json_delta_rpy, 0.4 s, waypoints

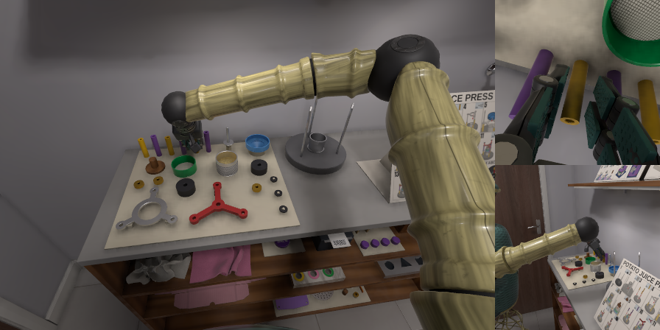R 793 153 66, 56 5 -82, -9 100 0, 30. Base. Head -3 41. Camera 134 -4 526, 75 -4 -66, -5 -100 0

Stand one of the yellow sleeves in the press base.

{"arm": {"position": {"x": 0.4, "y": -0.3, "z": 0.6}, "rotation": {"roll": 0.0, "pitch": -0.5, "yaw": 0.0}, "grip": 0.07}}
